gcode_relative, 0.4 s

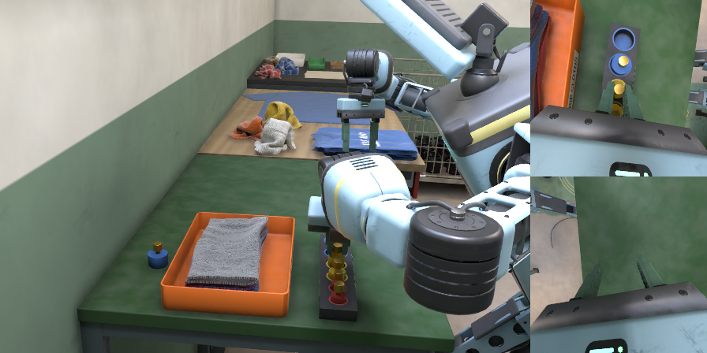R 345 -246 156, -4 14 -99, 94 34 1, 61. L 384 142 64, 0 -49 -87, -100 1 0, 17. Base. Camera 395 1073 530, 13 -93 -33, -99 -15 2

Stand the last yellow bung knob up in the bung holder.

T2 G91 G1 X-0.3 Y-0.1 Z-9.6 A0.0 B0.0 C0.0 S0.0
